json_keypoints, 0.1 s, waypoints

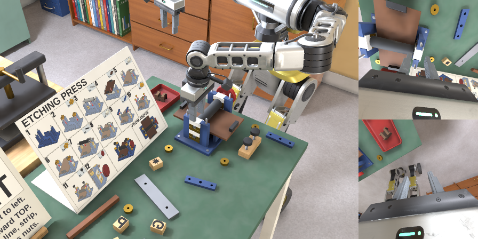R 304 -235 1042, 0 1 -100, 0 -100 -1, 48. L 491 113 970, 0 0 -100, 97 25 0, 33. Base. Camera 1111 743 1761, -48 -55 -68, -75 66 0
{"right": {"points": [304.3, -236.1, 1161.9, 304.3, -201.2, 1042.1, 304.2, -269.7, 1041.8]}, "left": {"points": [491.1, 112.8, 1090.3, 516.5, 119.6, 970.3, 465.3, 106.1, 970.4]}, "base": [0.0, 0.0, 0.000]}

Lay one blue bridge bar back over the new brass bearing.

{"right": {"points": [304.4, -236.0, 1161.8, 304.4, -201.2, 1042.0, 304.3, -269.6, 1041.6]}, "left": {"points": [517.5, 143.0, 1110.3, 542.2, 151.8, 990.3, 492.2, 134.2, 990.4]}, "base": [0.1, 0.0, 0.000]}
